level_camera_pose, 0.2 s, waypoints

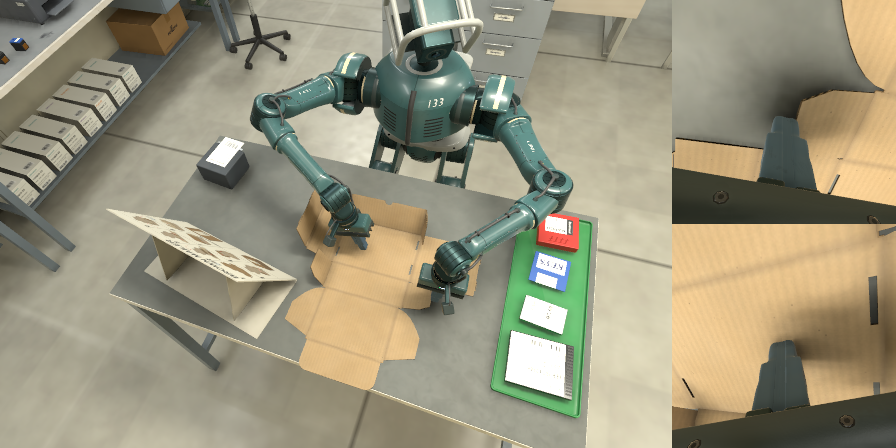R -21 1044 626, 29 95 -11, -89 31 32, 0. L 160 1029 452, -7 100 2, -95 -8 31, 0. Base. Camera 1059, -8 83 56, 100 9 0
R495761407529595489411531532000 L540757363493600502405492531000 B500500500

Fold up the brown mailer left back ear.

R495765407529595490410531532000 L536752364477597508408475530000
